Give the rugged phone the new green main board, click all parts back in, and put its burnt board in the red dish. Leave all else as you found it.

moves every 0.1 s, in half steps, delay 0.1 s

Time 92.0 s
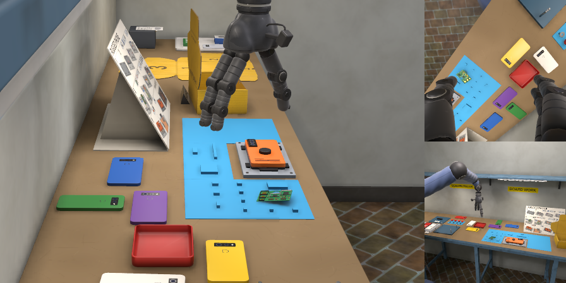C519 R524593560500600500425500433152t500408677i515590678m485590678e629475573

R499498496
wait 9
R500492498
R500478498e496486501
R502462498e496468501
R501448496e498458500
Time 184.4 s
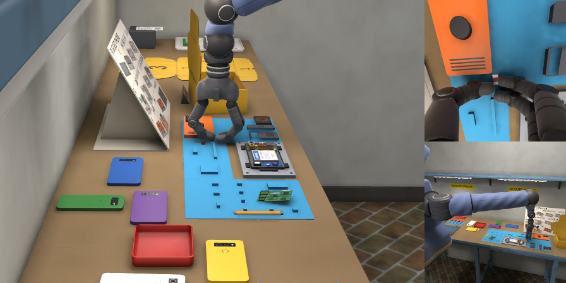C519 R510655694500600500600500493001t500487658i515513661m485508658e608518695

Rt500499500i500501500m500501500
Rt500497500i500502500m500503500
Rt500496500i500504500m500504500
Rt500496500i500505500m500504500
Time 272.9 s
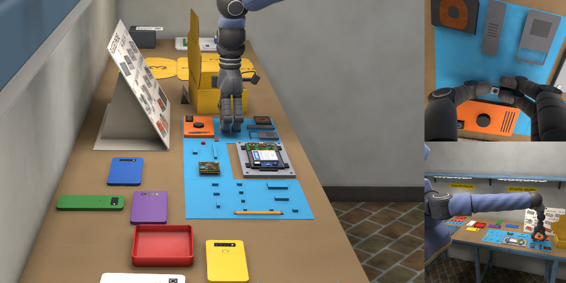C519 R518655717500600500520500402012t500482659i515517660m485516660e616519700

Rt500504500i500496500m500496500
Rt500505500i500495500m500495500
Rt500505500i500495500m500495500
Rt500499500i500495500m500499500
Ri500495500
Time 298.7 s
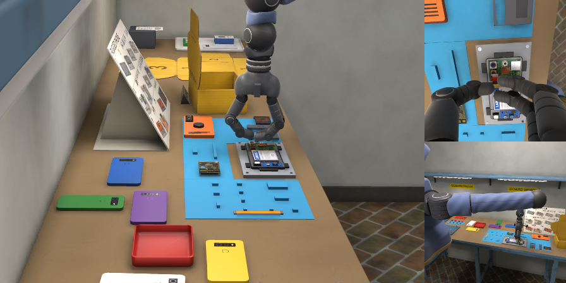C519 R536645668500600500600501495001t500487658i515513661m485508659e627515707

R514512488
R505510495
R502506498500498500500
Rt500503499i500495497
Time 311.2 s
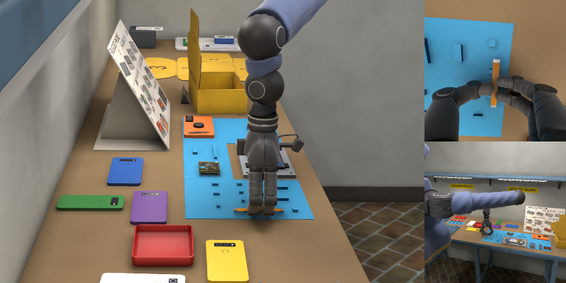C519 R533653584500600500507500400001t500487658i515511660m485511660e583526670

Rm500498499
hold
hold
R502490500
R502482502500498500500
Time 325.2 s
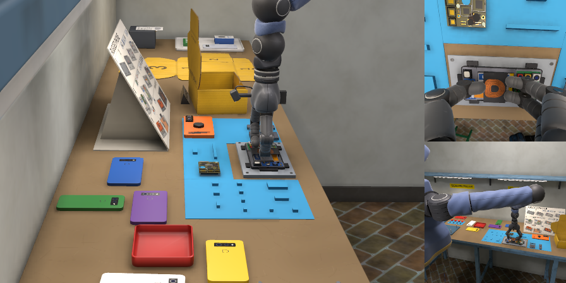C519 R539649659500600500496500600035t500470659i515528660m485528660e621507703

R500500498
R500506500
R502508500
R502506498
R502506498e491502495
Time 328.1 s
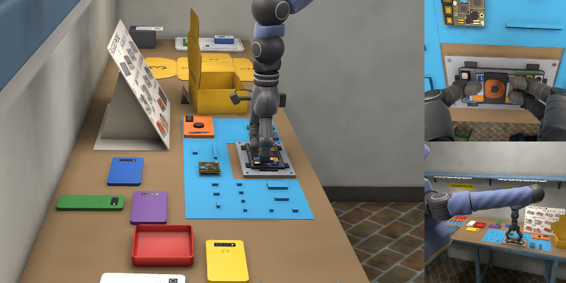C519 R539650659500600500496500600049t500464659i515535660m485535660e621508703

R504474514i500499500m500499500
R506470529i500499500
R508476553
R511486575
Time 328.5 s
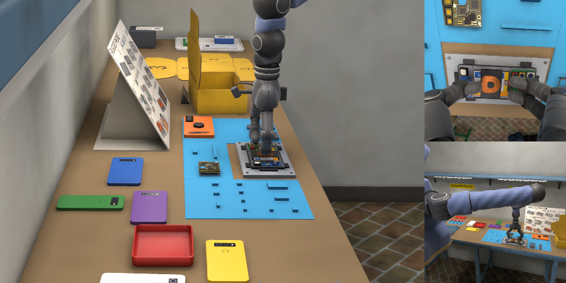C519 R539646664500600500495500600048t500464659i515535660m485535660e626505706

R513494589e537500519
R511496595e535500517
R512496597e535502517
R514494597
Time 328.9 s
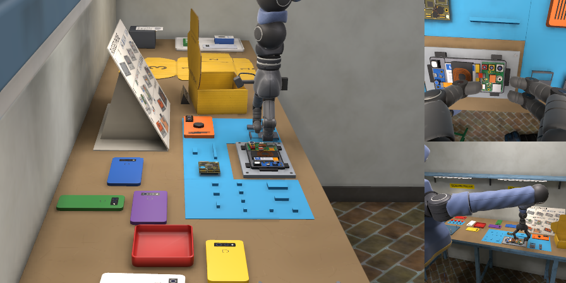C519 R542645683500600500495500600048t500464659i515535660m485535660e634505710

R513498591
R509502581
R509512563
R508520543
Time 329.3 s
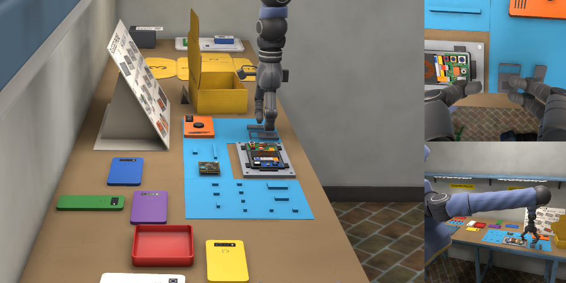C519 R544646702500600500495500600048t500464659i515535660m485535660e639506712

R505522520502498500500
R503518506
R502512498
R502506498
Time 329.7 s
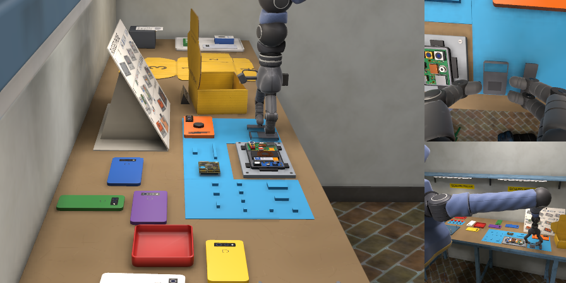C519 R545651706500600500494500600048t500464659i515535660m485535660e639509712

hold
hold
hold
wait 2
R501504496
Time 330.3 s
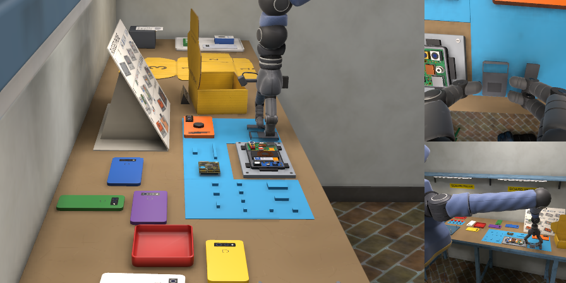C519 R545652706500600500494500600048t500464659i515535660m485535660e639509712

R501512496
R501512496
R502506498
R502500498
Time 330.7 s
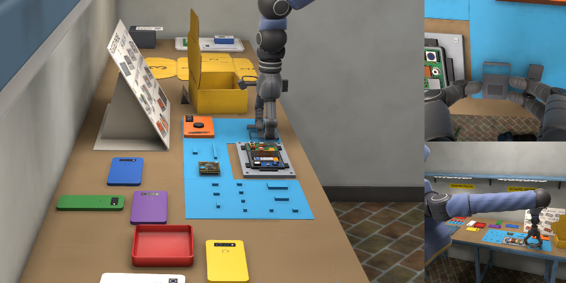C519 R545654706500600500494500600048t500464659i515535660m485535660e638510712

hold
hold
Rt500504500i500495500m500495500
hold
Rt500504500i500495500m500495500
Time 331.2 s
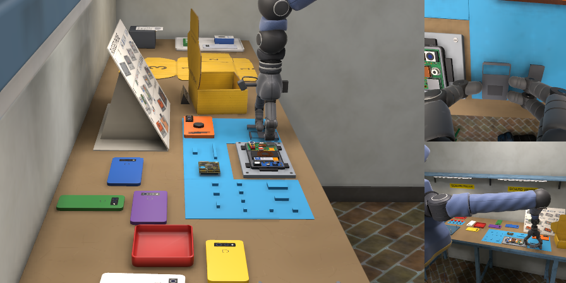C519 R545654706500600500494500600044t500466659i515532660m485532660e638510712

Rt500499500i500499500m500499500
Rt500500499i500499499m500499499
hold
Rt500504499i500496500m500497500
R502494498
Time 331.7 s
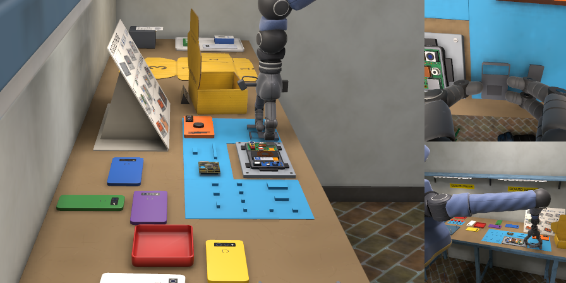C519 R545654706500600500494500600041t500467658i515530659m485530659e638510712

R502490498
R502488498i500497499m500497499
R502484498
R502482498e498490498
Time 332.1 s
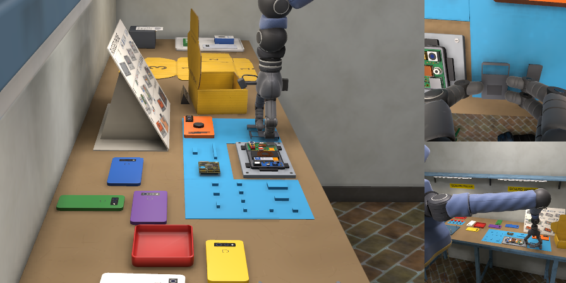C519 R545652706500600500494500600040t500467659i515529660m485530660e638509712

R502486498
hold
R502496498
hold
hold
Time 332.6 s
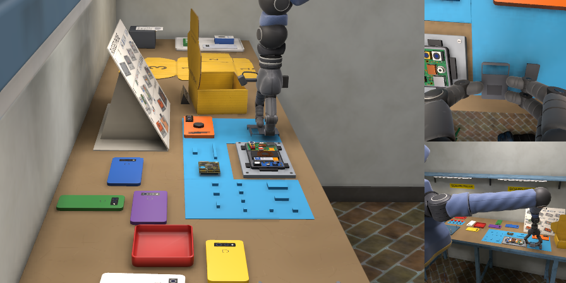C519 R545651706500600500494500600040t500467659i515529660m485530660e638508712

R501488496
R501480492
R499472480
R499468464
R496474440
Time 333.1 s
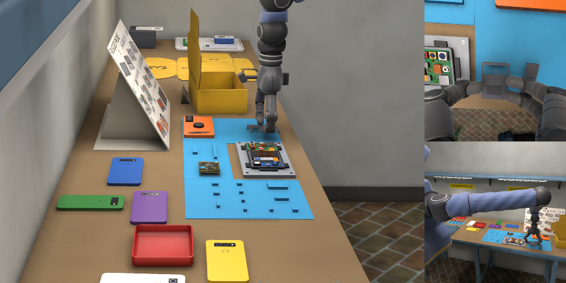C519 R544648704500600500494500600040t500467659i515529660m485530660e639506712

R493482418
R491492408
R493496408
R493500422e470502486
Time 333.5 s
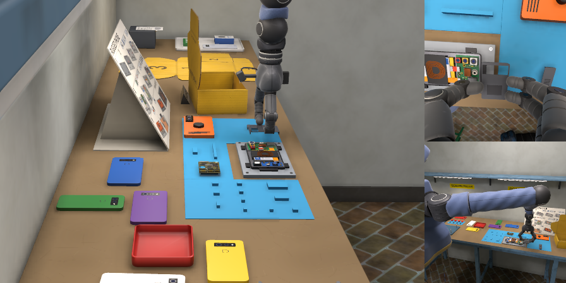C519 R542645687500600501494499600040t500467659i515529660m485530660e634505710

R498502442e474500487
R499508464
R499512482
R501510492
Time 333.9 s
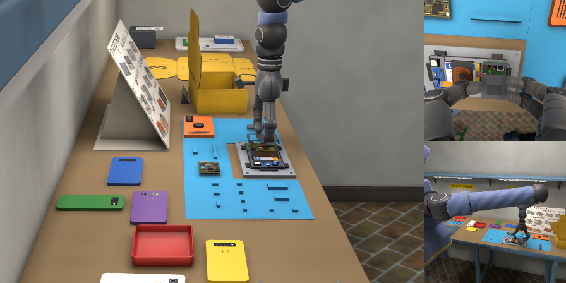C519 R541647676500600501494499600040t500467659i515529660m485530660e630506708

R501504496
hold
hold
hold
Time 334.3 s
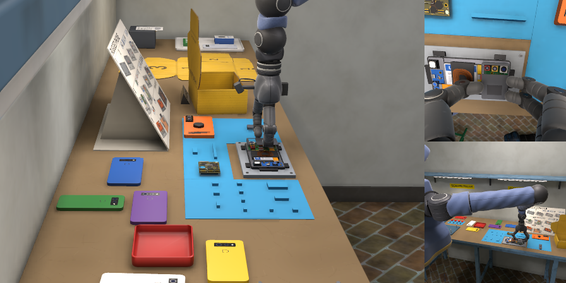C519 R541648676500600500494500600040t500467659i515529660m485530660e629506708

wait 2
R502502500499502504500
R504506499499502508500
R506506501499500508500
R502502498501500506500
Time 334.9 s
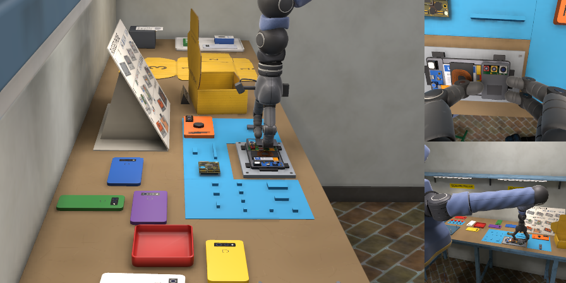C519 R542649676497600500495500600040t500467659i515529660m485530660e633507709

R499500496
R499500496t500505498i500497499m500496499
R498498498
R498500498500500498500t500506498i500496499m500495499
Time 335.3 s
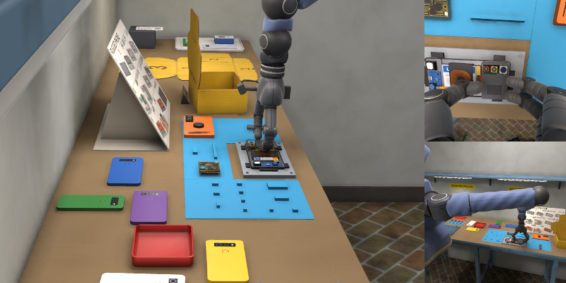C519 R541650676495600500495500600040t500467659i515529660m485530660e633508709

R498500498499500496500
R497500496501500494500t500507498i500495499m500494499
R498504498501500494500
R500508498t500508497i500494498m500493498
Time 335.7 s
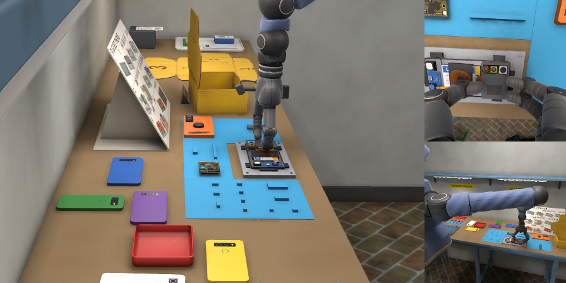C519 R541650676499600500495500600040t500467659i515529660m485530660e629507708

R500514498
R502518498
R502520498
R500520498t500505499i500496500m500495500
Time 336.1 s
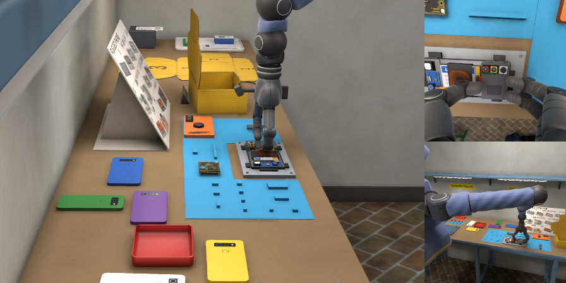C519 R541650676499600500495500600040t500467658i515529659m485530659e629508708

R500514498t500504500i500497500m500496500
R500504498
R500498498
R499494496
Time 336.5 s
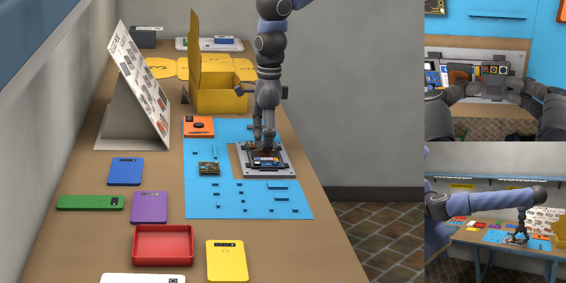C519 R541650676499600500495500600040t500466658i515529659m485529659e629508708

R499492496
R499492496
R499492496t500506498i500496499m500496499
hold
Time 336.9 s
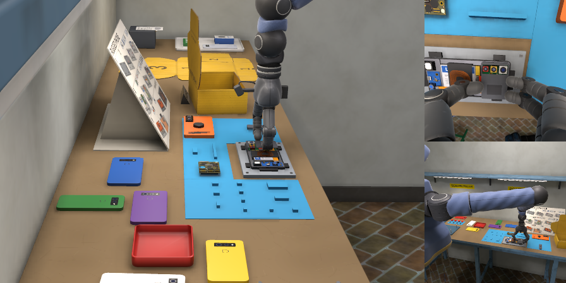C519 R541650676500600500495500600040t500467659i515529660m485530660e629508708

Rt500507497i500495498m500495498
hold
Rt500507497m500494498
R500496498t500504498i500497499m500497499
R500498498t500499501i500503502m500503502
Rt500496501i500507503m500507503
Rt500495501i500508503m500508503
Rt500494501i500507502
Ri500503501m500502501
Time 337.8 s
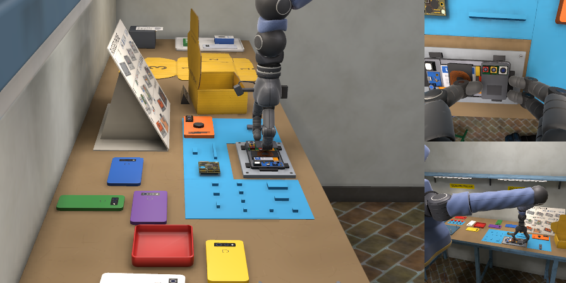C519 R541650676499600500495500600050t500464660i515536663m485536663e629508708

Rt500496501i500501500
R501496496t500496502
R501492496
R502488498500504498500
R501482504500524498500t500497502
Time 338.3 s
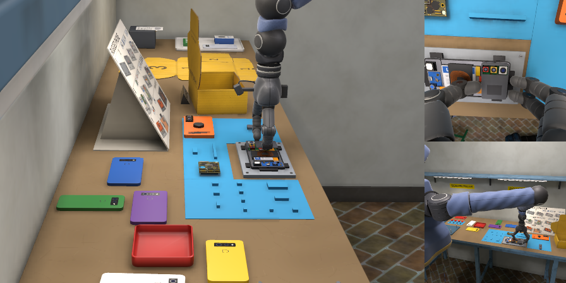C519 R541649676500600500495500600054t500461661i515537663m485537664e630507708

R500476514502550500500t500500501
R502478530502578500500t500502500e520508511
R504482544500596500500e518512510
R502488554500602500500
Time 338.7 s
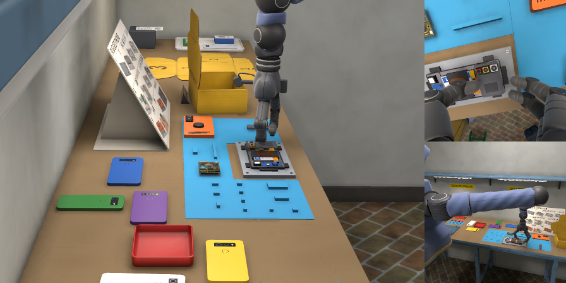C519 R541646681500600500538500593054t500461662i515537663m485537664e634508710

R501492563500604500500
R501496563500606500500
R503496562502606500500e513522506
R502496560502602500500e513518506
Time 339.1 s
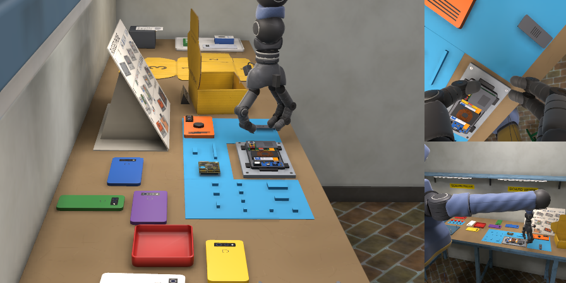C519 R541645694500600499592500540053t500461662i515537663m485537664e639513713

R500496561502604500500e509522505
R502496560500604500500e508524503
R502496560500604500500e509522505
R502498560500604500500e506526503
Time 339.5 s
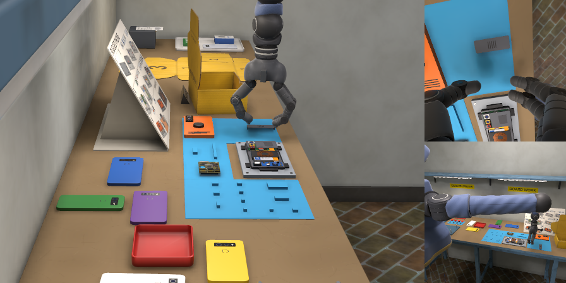C519 R541645708500600500594500466053t500461662i515537663m485537664e642517714

R500498559502604500500e498522502
R502504554502604500500e496526501
R503510550502602500500e496528499
R503516534500586500500e494526497
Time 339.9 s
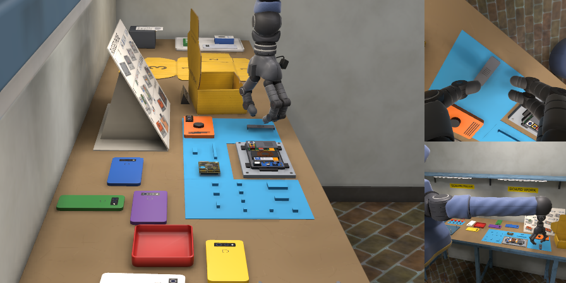C519 R541646720500600500544500410053t500461662i515537663m485537664e643521714

R503520518500566500500
R501518506502538500500
R502512500
R499504496
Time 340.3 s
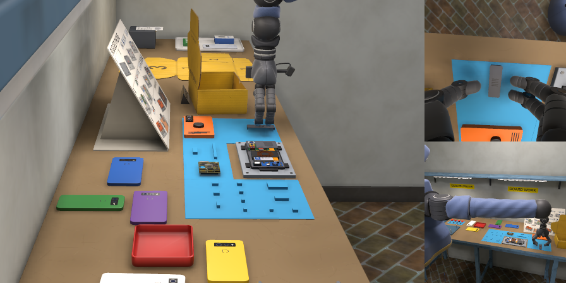C519 R542650724500600500504500400053t500461662i515537663m485537664e643524714

R502502498
hold
hold
hold
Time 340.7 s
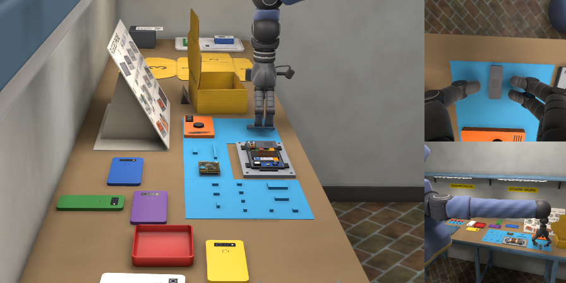C519 R542651724500600500505500400053t500461662i515537663m485537664e642525714

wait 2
R501498496t500508497i500491497m500492497
R501500496t500512497i500488497m500488497
R502502498i500489497m500489497
R502502498
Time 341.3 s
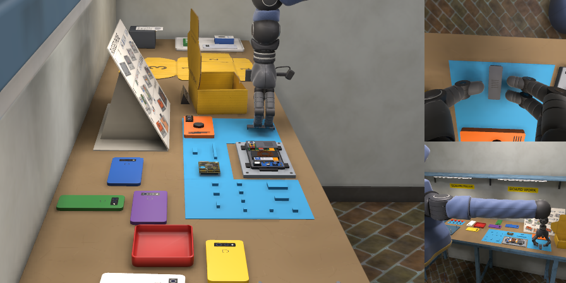C519 R542652724500600500505500400033t500471659i515527661m485527661e642525714

Ri500496499m500496499
R502500498t500502500i500498500
R502502498t500502500
R502502498
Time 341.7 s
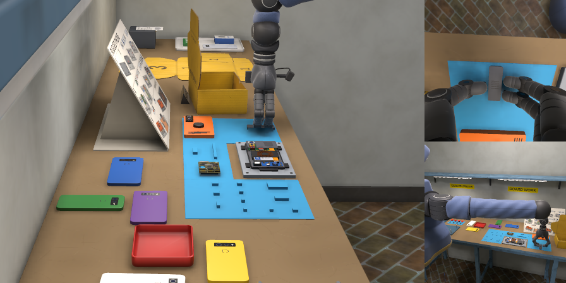C519 R542653724500600500505500400027t500474659i515524660m485524660e642525714

R502502498
R502502498
hold
hold
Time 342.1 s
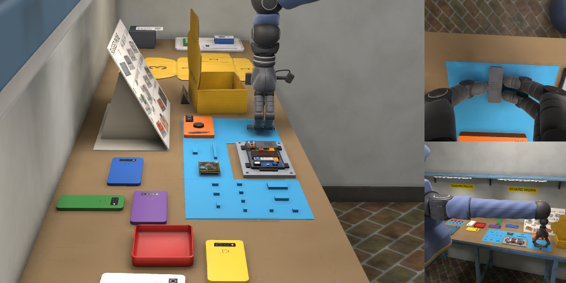C519 R542654724500600500505500400026t500475659i515524660m485523660e642526714

hold
Rt500504500i500495500m500495500
hold
Rt500504500i500495500m500495500
Rt500503500i500495500m500495500
Rt500501499i500499499m500498499
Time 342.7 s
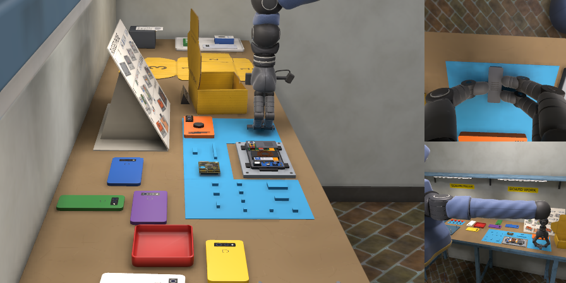C519 R542654724500600500505500400018t500478659i515519660m485519660e642526714

Rt500501498i500499499
R502498498
R502494498t500503499i500497499m500498499
R502490498
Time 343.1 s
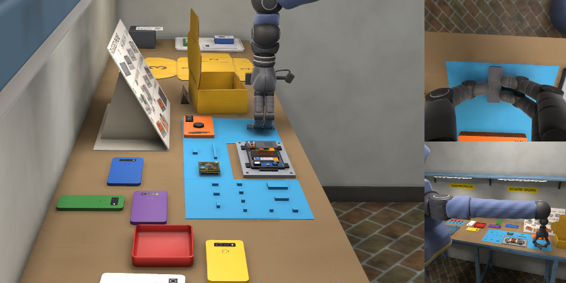C519 R542654724500600500505500400017t500479658i515518659m485518659e642526714

R502486498
R501482496
R502482498
R502486498
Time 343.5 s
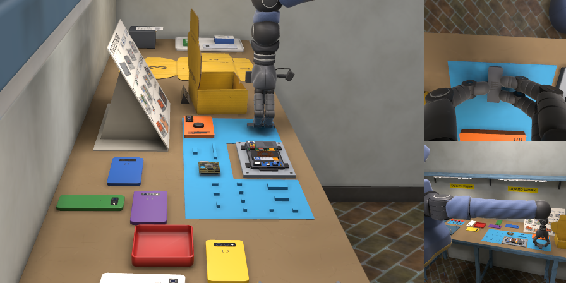C519 R542652724500600500505500400017t500479659i515518660m485518660e643525714

hold
hold
hold
R501488496
R501480492
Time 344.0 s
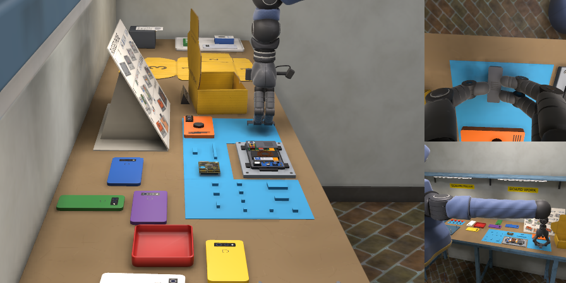C519 R542651724500600500505500400017t500479659i515518660m485518660e643524714

R501470480
R503468461
R503474435
R502482411e494498497
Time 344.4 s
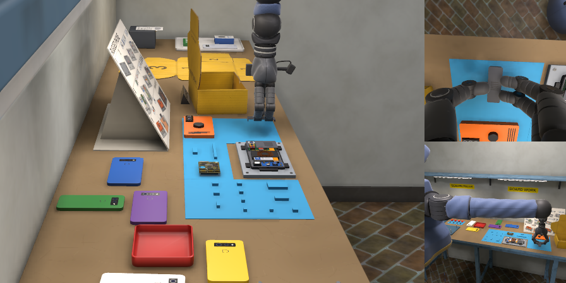C519 R542646718500600501505501400017t500479659i515518660m485518660e644523715

R502490397e485496494
R501496389
R502498387498498500500
R504500386
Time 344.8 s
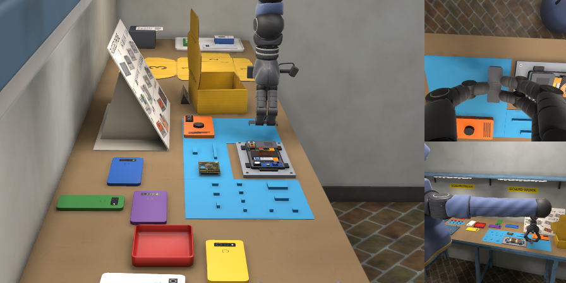C519 R541645697500600501505501400017t500479659i515518660m485518660e642522714

R503496389
R500498387e459506484
R500498387e459502482
R501496389500498498500
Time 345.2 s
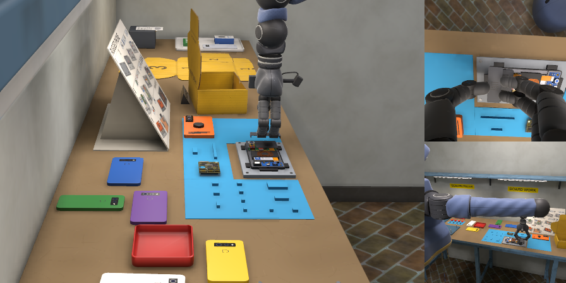C519 R541645673499600501505501400017t500479659i515518660m485518660e635523711

R501494393
R502500399
R503500419
R503502437e471506484
